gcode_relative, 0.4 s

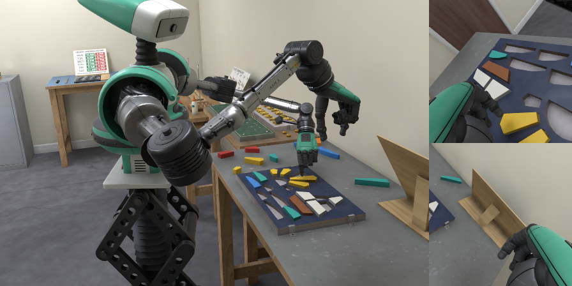R 476 -262 1219, 1 0 -100, 87 49 1, 27, tips 15 18 125, 15 76 126, 7 44 74, -10 40 66, -21 39 60. L 496 237 919, 0 -5 -100, 16 99 -5, 25, tips 15 -19 124, 15 -74 126, 6 -44 74, -10 -40 66, -22 -39 60. Base. Camera 233 -1201 1522, -4 95 -32, 100 2 -5

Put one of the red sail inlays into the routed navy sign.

T1 G91 G1 X0.0 Y0.0 Z0.0 A0.0 B0.0 C0.0 S27.1
T2 G91 G1 X8.4 Y80.5 Z0.9 A0.0 B0.4 C30.7 S24.8
